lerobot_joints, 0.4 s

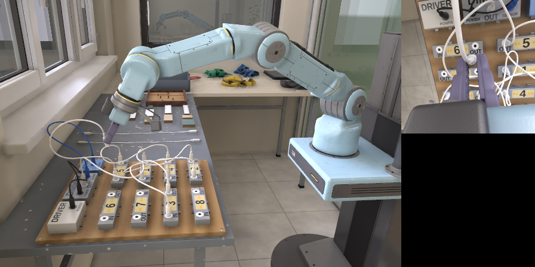R joints -26 56 -17 50 -5 56 -5, 791 229 196, 46 4 -88, 8 -100 0, 10. Torso joints 468. Camera 641 968 500, -10 -92 -37, -99 10 2
{"j1.pos": -25.5, "j2.pos": 56.4, "j3.pos": -16.9, "j4.pos": 50.2, "j5.pos": -5.1, "j6.pos": 55.6, "j7.pos": -4.9, "grip.pos": 14, "t1.pos": 467.8}

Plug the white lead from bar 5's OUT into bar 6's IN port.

{"j1.pos": -38.5, "j2.pos": 65.1, "j3.pos": -30.6, "j4.pos": 42.7, "j5.pos": -7.5, "j6.pos": 51.5, "j7.pos": 23.3, "grip.pos": 0, "t1.pos": 467.8}
